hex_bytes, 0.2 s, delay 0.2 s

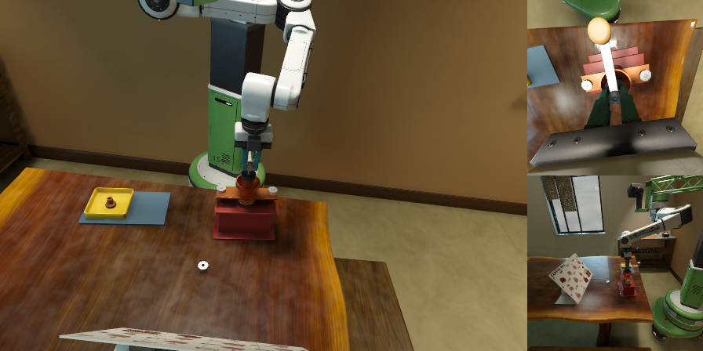R 23 562 768, 0 100 4, 100 0 8, 21. Base. Camera 800, 7 61 79, 99 -11 0

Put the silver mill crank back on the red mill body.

7FB802813800800800D55800800800
